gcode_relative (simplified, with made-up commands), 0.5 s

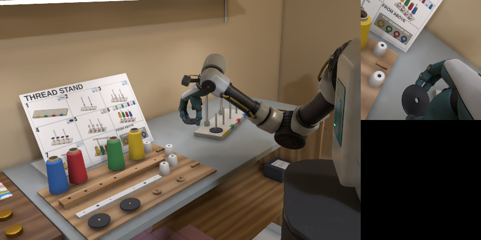R 477 -432 132, 0 0 -100, 81 -58 0, 48, tips 15 14 124, 24 78 125, 6 77 125, -10 42 56, -22 41 51. Base. Camera 192 614 523, 28 -90 -34, -96 -28 -5

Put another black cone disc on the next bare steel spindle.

G91 G1 X-49.1 Y-126.1 Z14.9 A-0.2 B-0.1 C-29.1 S33.8
